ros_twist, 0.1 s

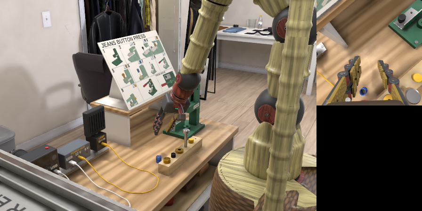R 494 -125 111, 49 -17 -86, -59 -79 -17, 40. Base. Camera -166 879 668, 52 -77 -36, -83 -56 0

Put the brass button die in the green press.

twist: {linear: {x: -0.077, y: 0.122, z: -0.005}, angular: {x: -0.20, y: -0.03, z: -0.20}}
gripper: {position: 0.040}
cmd_vel: {linear: {x: 0.000, y: 0.000}, angular: {z: 0.00}}
